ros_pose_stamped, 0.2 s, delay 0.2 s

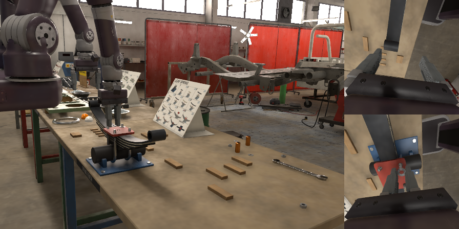R 336 -25 170, 0 0 -100, -100 1 0, 21. L 338 302 265, 0 0 -100, -100 1 0, 94. Base. Camera -48 -1035 425, 52 83 -20, 85 -53 2
right_pose: {position: {x: 0.3359, y: -0.0254, z: 0.1697}, orientation: {x: -0.705, y: 0.710, z: -0.001, w: 0.003}}
right_gripper: {position: 0.0209}
left_pose: {position: {x: 0.3379, y: 0.3023, z: 0.2648}, orientation: {x: 0.705, y: -0.709, z: 0.000, w: 0.002}}
left_gripper: {position: 0.0940}
base: {forward: 0.0000, left: 0.0000, turn_left: 0.000}

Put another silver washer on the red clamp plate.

right_pose: {position: {x: 0.3374, y: -0.0331, z: 0.1610}, orientation: {x: -0.705, y: 0.710, z: 0.001, w: -0.002}}
right_gripper: {position: 0.0181}
left_pose: {position: {x: 0.3379, y: 0.3020, z: 0.2649}, orientation: {x: 0.705, y: -0.709, z: -0.001, w: 0.001}}
base: {forward: 0.0001, left: 0.0000, turn_left: 0.000}
